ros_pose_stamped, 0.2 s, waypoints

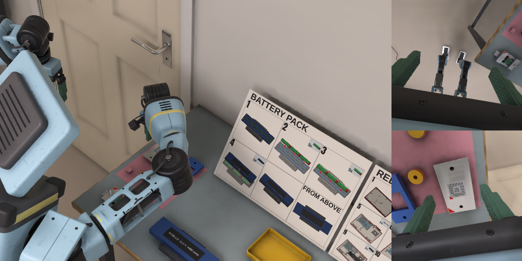R 629 -210 900, -1 0 -100, 29 96 0, 72. L 467 61 1155, 0 0 -100, 0 -100 0, 110. Base. Camera -590 -871 2437, 63 27 -73, 42 -91 2
right_pose: {position: {x: 0.6286, y: -0.2103, z: 0.9003}, orientation: {x: -0.146, y: -0.989, z: 0.001, w: 0.003}}
right_gripper: {position: 0.0724}
left_pose: {position: {x: 0.4666, y: 0.0605, z: 1.1546}, orientation: {x: -1.000, y: 0.000, z: -0.001, w: 0.000}}
left_gripper: {position: 0.1100}
base: {forward: 0.0000, left: 0.0000, turn_left: 0.000}

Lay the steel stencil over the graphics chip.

right_pose: {position: {x: 0.6300, y: -0.2097, z: 0.8955}, orientation: {x: -0.150, y: -0.989, z: 0.000, w: -0.001}}
left_pose: {position: {x: 0.4663, y: 0.0604, z: 1.1547}, orientation: {x: -1.000, y: 0.000, z: -0.001, w: 0.000}}
